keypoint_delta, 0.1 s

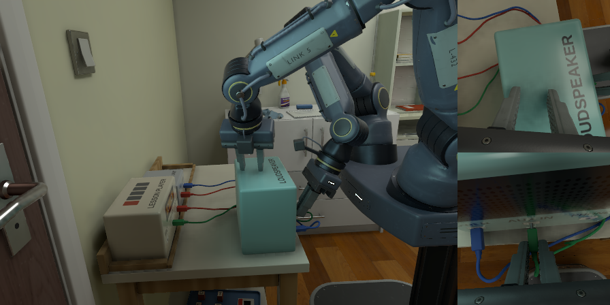R 160 377 660, -48 88 -2, -4 1 100, 11. L 41 251 659, 9 90 42, 98 0 -22, 32. Base. Camera 1176, -2 31 95, 100 5 0

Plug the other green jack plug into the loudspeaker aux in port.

R496500501499499510500499489 L503514501505501497496501499 B500500500
